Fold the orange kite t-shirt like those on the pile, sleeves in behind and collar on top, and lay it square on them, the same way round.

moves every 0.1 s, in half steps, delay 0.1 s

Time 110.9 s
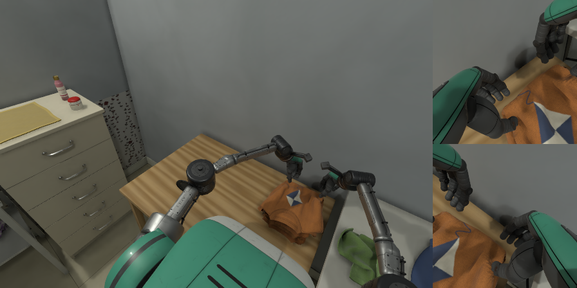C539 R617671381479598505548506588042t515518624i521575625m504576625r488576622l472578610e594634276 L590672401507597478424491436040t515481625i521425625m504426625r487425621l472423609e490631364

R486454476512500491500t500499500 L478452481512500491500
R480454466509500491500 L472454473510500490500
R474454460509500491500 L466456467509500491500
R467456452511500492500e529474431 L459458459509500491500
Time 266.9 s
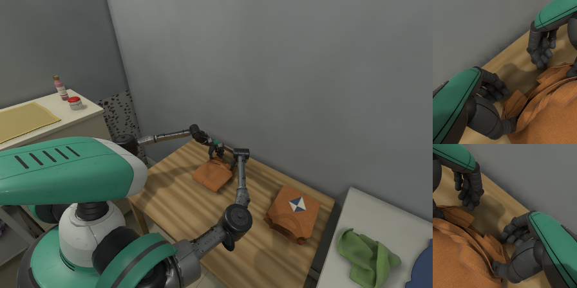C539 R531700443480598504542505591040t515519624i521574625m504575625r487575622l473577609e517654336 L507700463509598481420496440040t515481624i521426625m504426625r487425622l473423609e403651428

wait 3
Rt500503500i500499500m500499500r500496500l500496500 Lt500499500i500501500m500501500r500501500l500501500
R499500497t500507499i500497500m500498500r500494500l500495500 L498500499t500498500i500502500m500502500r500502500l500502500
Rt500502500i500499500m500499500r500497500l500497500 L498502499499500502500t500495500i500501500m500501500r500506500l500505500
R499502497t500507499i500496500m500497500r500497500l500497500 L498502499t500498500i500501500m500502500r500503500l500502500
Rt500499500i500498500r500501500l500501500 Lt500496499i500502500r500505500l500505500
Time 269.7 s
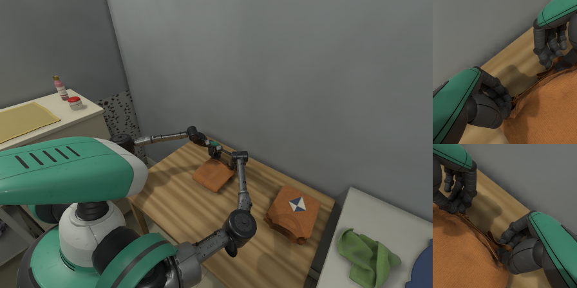C539 R530700441482598508542500591000t516543621i521558624m504557624r487555622l473557610e520655331 L505701461512598484420500440000t516452620i521441624m504443624r487443622l472441609e398652430

R499500497503500499500t503522489i499485494m501494497 L498500499501500498500t503481490i499516494m500506498
R499500497503500499500t503524487i499483493m500493497 L499498497501500498500t504482490i498515494r500502500
R498498499503500499500t503524487m500492497 L498498499502500497500t504481490i498514494m501508497r500502500l501502500
R498498499503500499500t503524487i498482493r500499500l499499500 L498498499t504481489i499516493r500502500e491494504
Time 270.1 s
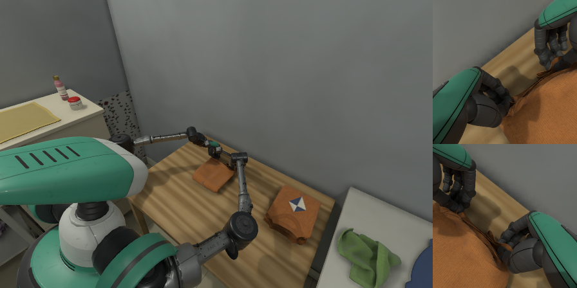C539 R530701441483598510542498591000t516545621i522558625m504557624r487554622l473556609e521656330 L505701461513598485420502440000t515450619i521444624m504443624r487445622l472443609e397652430

R498498499503500499500e506496494 L498500499504500497500
Rt503524487i498481492m500492497r500498500l500498500 Lt504480489m500509496r500501500l500501500
Ri499480492
Rm501492497 Lr500501500
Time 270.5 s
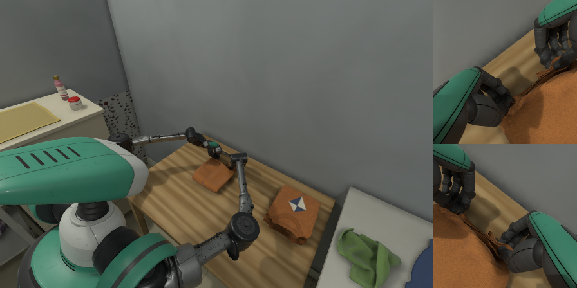C539 R530700441483598511542497591000t515546621i520558625m503556624r487553622l473554610e521655329 L505701461515598487420504440000t515449619i522444624m503444624r487446622l473445609e396651431

Rt504524487 L498498499i497516493l500501500
R499494497r500499499l500499500 L499492497i497517493m501509496r500501500
R497488496 L497486496499500502500
R496480495i503479491m501492496 L496480495t505480488
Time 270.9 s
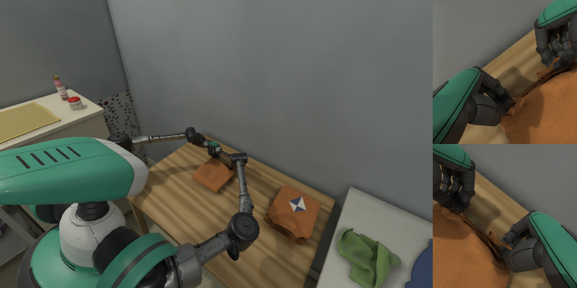C539 R529699441483598511542497591000t515546621i517558625m504555624r487552621l473553610e522655328 L505699461515598486420503440000t514448619i519443625m503444624r487447622l472446609e396651431

R495478493497500501500 L494478494499500502500i501519492m502509496r500501500
R495474493t504525486m501491496 L494476494497500501500
R494474494497500501500r500499500 L493474492l500501500
R494476494t501523487l500499500 L493474492499500502500i494515493m500510495
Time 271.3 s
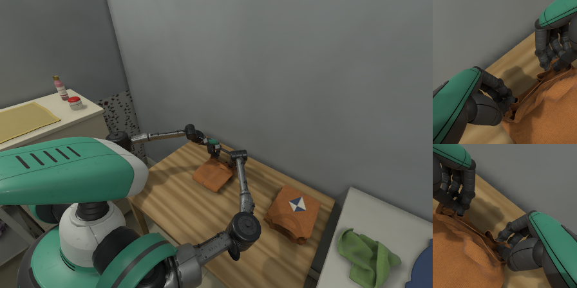C539 R528695440483598510542498591000t519548620i527557626m504553624r487551621l473553610e522654328 L504695460514598485420502440000t517448619i526447624m504444625r487448622l472446609e395649431

R495476493497500501500i493480492 L495476493498500503500t503479488r500501500
R497478494 L496480495
R496482495i494480491 L497484496i499517492
Rt502524487i495479491m500493497 L497492498
